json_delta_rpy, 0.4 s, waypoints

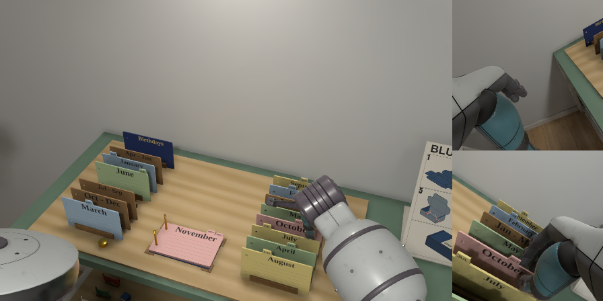R 667 -445 118, 8 -1 -100, 99 -15 8, 14, tips 21 41 153, 34 75 155, 9 75 155. L 632 493 243, 0 0 -100, -100 0 0, 119, tips 21 13 152, 30 -130 154, 6 -130 154. Base. Camera -190 -407 985, 78 16 -61, 21 -98 1

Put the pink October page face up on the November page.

{"right": {"position": {"x": -0.1, "y": -0.1, "z": 0.2}, "rotation": {"roll": 0.0, "pitch": 0.2, "yaw": 0.0}, "grip": 0.03, "thumb": {"thumb_x": 0.0, "thumb_y": 5.0, "thumb_z": 0.0}, "index": {"index_x": -1.0, "index_y": -5.0, "index_z": 0.0}, "middle": {"middle_x": 0.0, "middle_y": -5.0, "middle_z": 0.0}}, "left": {"position": {"x": -0.1, "y": 0.0, "z": 0.0}}}
